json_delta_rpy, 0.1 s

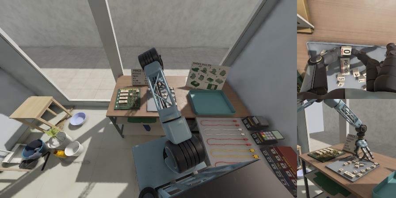R 832 -182 33, -1 -3 -100, -27 -96 3, 29, tips 0 -28 176, 30 118 162, 0 24 178, -30 121 160. Camera 13 181 907, 60 -18 -78, -29 -96 0

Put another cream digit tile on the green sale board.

{"arm": {"grip": 0.09, "index": {"index_x": 0.0, "index_y": -1.6, "index_z": 1.1}}}
